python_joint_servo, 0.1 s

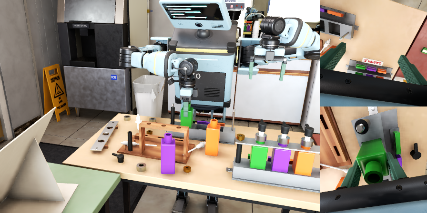R joints 123 17 -94 97 94 -87 -9, 476 -22 117, 0 0 -100, -100 2 0, 50. L joints 143 58 -87 109 -69 108 -125, 441 300 292, -1 0 -100, 0 100 0, 110. Torso joints 382. Base. Camera 1664 152 576, -91 -23 -34, -24 97 0
right.servo_j([2.155, 0.292, -1.633, 1.696, 1.647, -1.522, -0.152])
right.gripper.move(0.050)
left.servo_j([2.489, 1.017, -1.510, 1.905, -1.210, 1.884, -2.187])
left.gripper.move(0.110)
torso.move(0.382)
base.move(0.000, 0.000, 0.000)

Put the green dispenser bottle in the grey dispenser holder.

right.gripper.move(0.062)
